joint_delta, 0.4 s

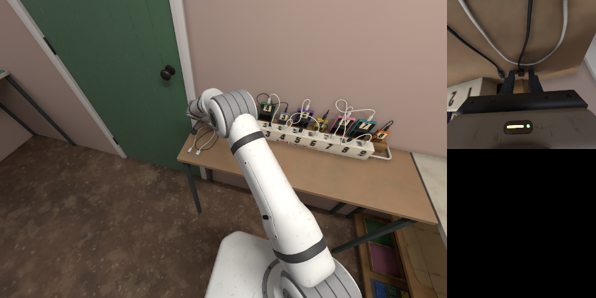R joints -44 61 70 -50 43 -80, 667 419 16, 55 -20 -81, 35 94 0, 29. Torso joints 480. Base. Camera -4 173 705, 59 19 -78, 30 -95 0

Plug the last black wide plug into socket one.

R500501499500500500471 B500500500
